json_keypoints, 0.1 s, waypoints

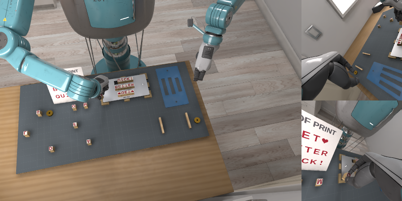R 446 -102 86, 9 -6 -99, -79 60 -11, 3, tips 15 33 124, 16 58 125, 7 45 63. L 481 269 185, 0 0 -100, -91 42 0, 10, tips 15 -29 124, 15 -65 125, 7 -43 74. Base. Camera 868 -30 876, -41 14 -90, 22 97 5
{"right": {"points": [435.3, -94.4, 205.6, 454.8, -108.8, 87.5, 436.5, -95.1, 85.0], "thumb": [15.0, 33.4, 123.9], "index": [15.9, 58.3, 125.2], "middle": [6.5, 44.6, 63.0]}, "left": {"points": [480.7, 268.9, 304.8, 467.2, 275.7, 184.8, 494.5, 263.1, 184.7], "thumb": [15.3, -29.1, 124.0], "index": [15.2, -65.1, 125.3], "middle": [6.6, -43.2, 73.6]}, "base": [0.0, 0.0, 0.000]}

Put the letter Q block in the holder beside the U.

{"right": {"points": [369.4, -55.1, 204.7, 394.7, -60.0, 87.1, 375.2, -56.4, 84.5], "thumb": [16.2, 44.9, 120.2], "index": [17.7, 46.9, 121.2], "middle": [6.5, 44.6, 62.9]}, "left": {"points": [480.1, 268.9, 304.9, 466.7, 275.6, 184.9, 493.9, 263.1, 184.9], "thumb": [15.1, -28.9, 124.0], "index": [15.2, -65.7, 125.5], "middle": [6.6, -43.3, 73.4]}, "base": [-0.1, 0.0, 0.000]}
